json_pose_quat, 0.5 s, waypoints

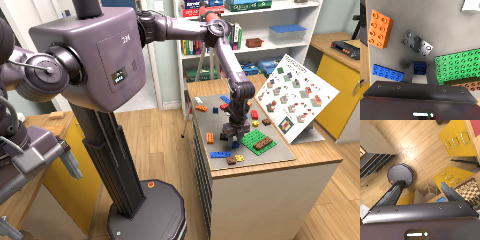R 284 -419 1248, 0 0 -100, 0 -100 0, 110. L 473 233 847, 0 0 -100, 75 66 0, 31. Base. Camera 595 -483 1557, -39 68 -62, 90 44 -8
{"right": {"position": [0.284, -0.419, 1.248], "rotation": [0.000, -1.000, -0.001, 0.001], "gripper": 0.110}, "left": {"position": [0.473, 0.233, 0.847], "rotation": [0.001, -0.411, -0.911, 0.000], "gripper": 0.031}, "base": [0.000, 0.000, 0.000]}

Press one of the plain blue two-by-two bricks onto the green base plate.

{"right": {"rotation": [0.001, -1.000, -0.001, 0.000]}, "left": {"position": [0.487, 0.240, 0.868], "rotation": [0.002, -0.381, -0.925, -0.001], "gripper": 0.021}}
